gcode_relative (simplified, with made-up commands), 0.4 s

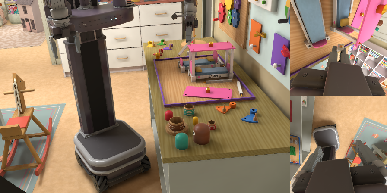R 323 -257 253, 0 0 -100, 0 -100 0, 94. L 352 408 176, 48 -46 -75, 57 -48 66, 11. Base. Camera 1629 -624 667, -77 44 -45, 53 85 -7

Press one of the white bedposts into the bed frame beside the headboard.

T2 G91 G1 X35.4 Y31.6 Z7.0 A16.6 B-7.2 C-19.3 S0.0
